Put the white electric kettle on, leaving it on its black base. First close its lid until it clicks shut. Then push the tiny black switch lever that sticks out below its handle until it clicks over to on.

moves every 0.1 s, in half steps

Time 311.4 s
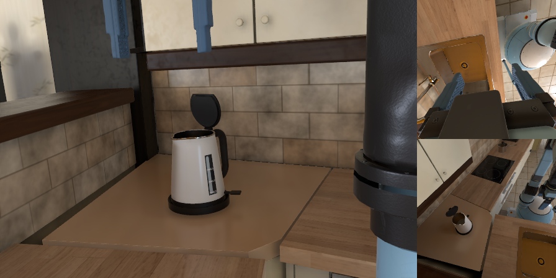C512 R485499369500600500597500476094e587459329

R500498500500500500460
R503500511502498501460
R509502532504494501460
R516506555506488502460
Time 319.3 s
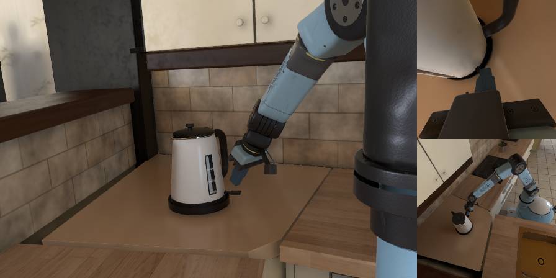C512 R513590513464583543577500564000e561483396

R496512501
R496520501
R498520499
R501516498
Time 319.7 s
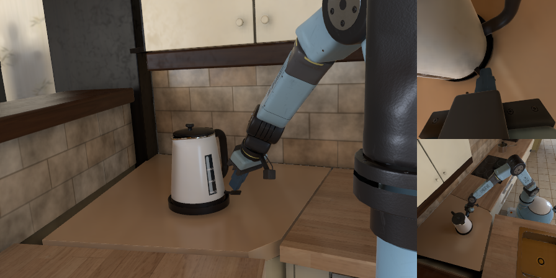C512 R512594513464583543577500564000e561485398

R501514498
R501512498
hold
hold
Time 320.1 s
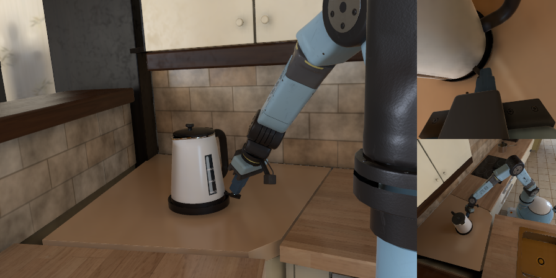C512 R512596513464583543577500564000e561485400

R498496499
hold
R501494498500500500540
R503478497500500500540
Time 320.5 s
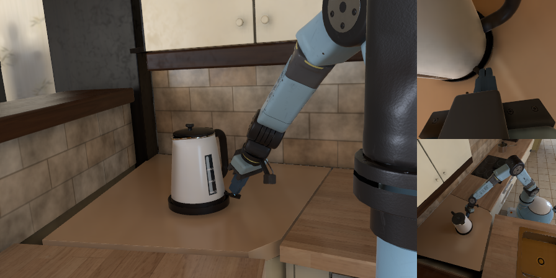C512 R513596513464583543577500564005e561485400

R506458494500500500540
R515436486502500501540
R528424477502500501540
R542420465500500500540
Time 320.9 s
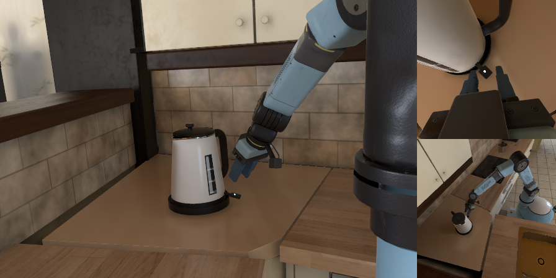C512 R517583510464582544577500564041e564480393

R554424456498500499540
R556434455500500500540
R552444460500500500540
R542458465e518476455
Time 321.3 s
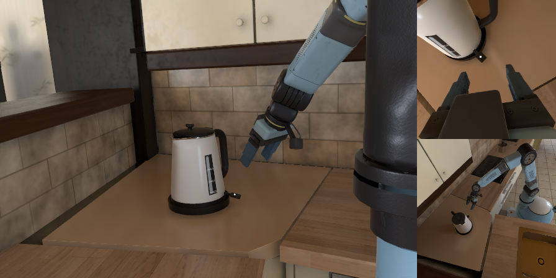C512 R528570501464582544577500564077e571472380

R531470474
R515484486
hold
hold
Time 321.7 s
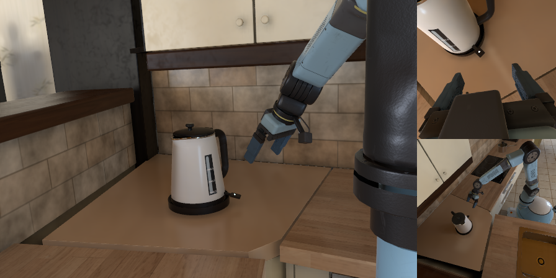C512 R531567499464583543577500564094e573469376

hold
hold
hold
hold
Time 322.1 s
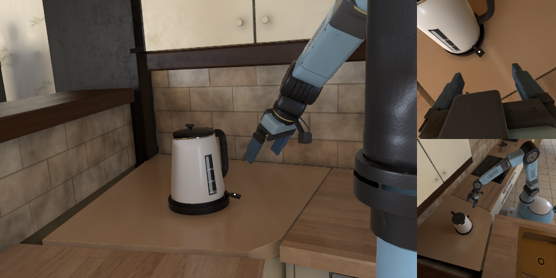C512 R531568499464583543577500564094e573469376

hold
hold
hold
hold
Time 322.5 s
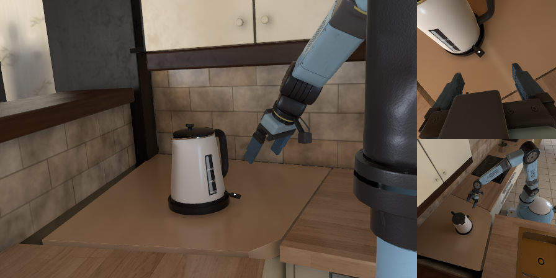C512 R531568499464583543577500564094e573469376

done
